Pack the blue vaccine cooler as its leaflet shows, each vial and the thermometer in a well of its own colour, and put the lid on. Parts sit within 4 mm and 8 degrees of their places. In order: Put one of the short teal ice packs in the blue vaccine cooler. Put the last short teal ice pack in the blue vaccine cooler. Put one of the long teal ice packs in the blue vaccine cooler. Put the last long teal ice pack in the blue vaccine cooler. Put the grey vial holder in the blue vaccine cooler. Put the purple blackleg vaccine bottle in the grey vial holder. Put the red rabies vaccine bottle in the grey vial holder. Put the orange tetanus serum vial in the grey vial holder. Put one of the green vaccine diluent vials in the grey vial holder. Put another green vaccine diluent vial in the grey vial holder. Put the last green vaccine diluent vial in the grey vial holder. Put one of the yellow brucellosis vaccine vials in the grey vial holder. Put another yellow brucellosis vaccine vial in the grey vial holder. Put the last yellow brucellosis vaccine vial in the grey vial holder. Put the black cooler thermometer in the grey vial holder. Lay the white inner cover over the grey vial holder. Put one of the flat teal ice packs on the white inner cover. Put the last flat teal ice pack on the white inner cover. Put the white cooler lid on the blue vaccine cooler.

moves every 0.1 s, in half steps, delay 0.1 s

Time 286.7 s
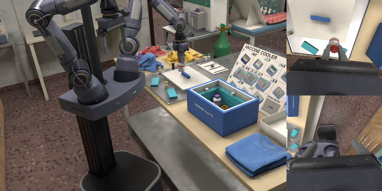C528 R463596534500600500441500419110e389557550 L545672660500600500545500411024e492558677

L535480392
L536478390e546514481
L535480392
L535480392
L534480390
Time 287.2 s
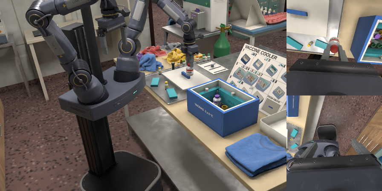C528 R463596534500600500441500419110e389557550 L555667631500600500545500411024e504561671

L535480392
L534480395
L533478393
L534480390
L535492394
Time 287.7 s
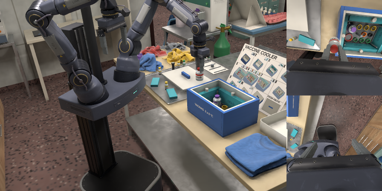C528 R463596534500600500441500419110e389557550 L564662603500600500545500411024e516567656

L533510397
L524548421
L514584452
L507604481
L501608497e539548476
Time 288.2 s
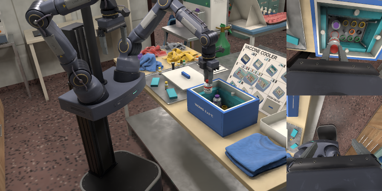C528 R463596534500600500441500419110e389557550 L569677587500600500545500411024e527578640

L499590503
L497564503
L499528503
L497508503
hold
